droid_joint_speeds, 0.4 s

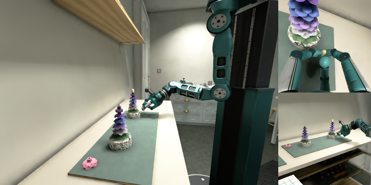R joints 49 -12 111 53 -67 57, 410 -231 885, 58 -47 -67, -66 -75 -4, 18, tips 0 -17 143, 11 6 153, 19 -11 99. Torso joints 736. Camera 628 578 1149, -22 -96 -18, -97 22 -1

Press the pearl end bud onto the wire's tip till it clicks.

[-0.65, -0.14, 0.56, -0.33, -0.01, 0.58, 0.90, 0.000, 0.000, 0.000, 0.000, 0.000, 0.000, 0.000, 0.000, 0.000, 0.000]
